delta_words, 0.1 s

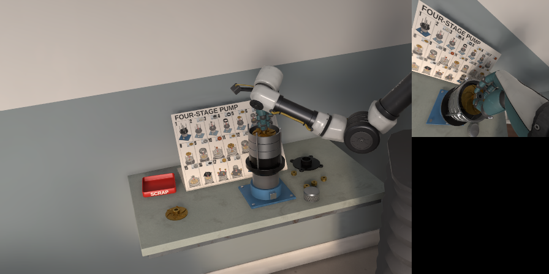R 143 603 1336, 0 100 -1, 4 1 100, 10, tips 17 34 123, 25 60 124, 0 59 124, -10 40 63, -21 39 57. Base. Camera 880, -4 43 90, 100 9 0

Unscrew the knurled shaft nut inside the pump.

R right 2 up 1 away 2 ccw 28 close 10t501533484i495485494m505484492r500500498l501501498 B500500500
